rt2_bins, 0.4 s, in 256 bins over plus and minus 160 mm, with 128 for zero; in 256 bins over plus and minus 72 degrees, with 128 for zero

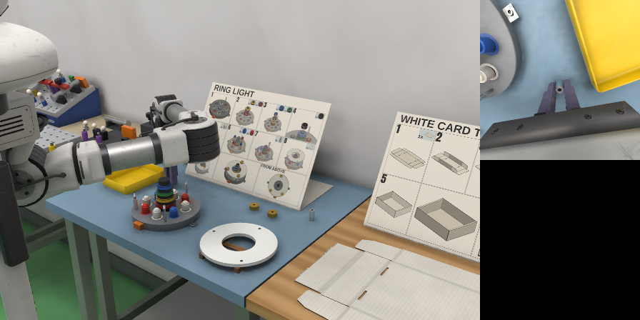R 743 117 25, 0 0 -100, 22 97 0, 17. Base. Camera -219 -927 668, 72 58 -38, 62 -78 -2

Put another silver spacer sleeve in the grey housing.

0 128 128 128 128 128 128 255 128 128 128
